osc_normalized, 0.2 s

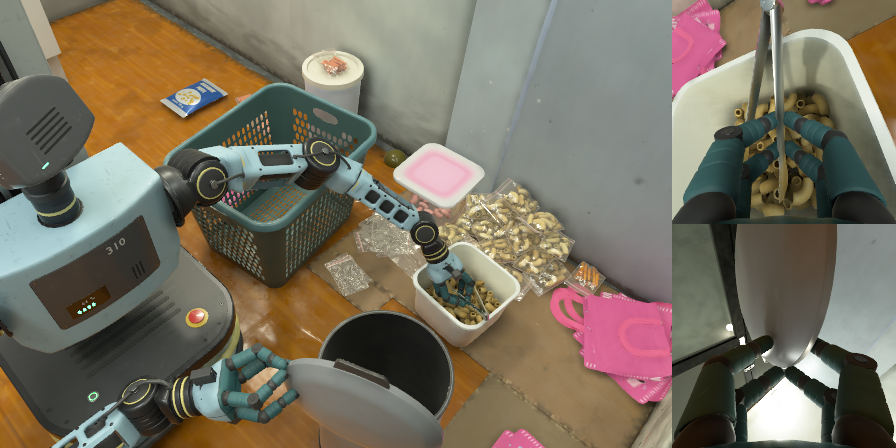R 476 86 515, 64 71 29, -72 69 -11, 29, tips 19 -18 130, 19 27 131, -19 8 127, -19 -8 127. L 479 648 112, 61 7 -79, -30 -90 -32, 0, tips 19 5 130, 19 -8 131, -19 -6 130, -19 6 130. Camera 758 -119 1241, -45 48 -75, 72 69 2

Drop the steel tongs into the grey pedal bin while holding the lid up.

[0.000, 0.000, 0.000, 0.000, 0.000, 0.000, 0.74, 0.000, 0.000, 0.000, 0.000, 0.000, 0.000, 0.000, 0.000, 0.000, 0.000, 0.000, 0.000, 0.002, -0.012, 0.153, 0.000, 0.000, 0.000, 1.00, 0.000, 0.000, 0.000, 0.000, 0.000, 0.000, 0.000, 0.000, 0.000, 0.000, 0.000, 0.000]
